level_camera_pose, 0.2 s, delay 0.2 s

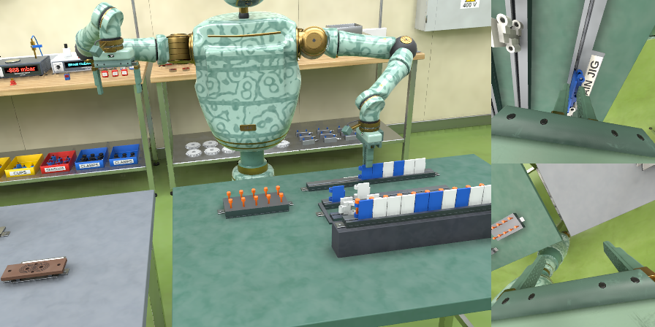R -405 351 1391, 0 100 0, -100 0 6, 110. L 377 660 1439, 2 100 1, -13 -1 99, 16. Camera 1590, -2 41 91, 100 6 0
R399588598500600500400500506110 L594665610502600501487499599016

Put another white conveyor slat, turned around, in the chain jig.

L593659602502600501460499592016
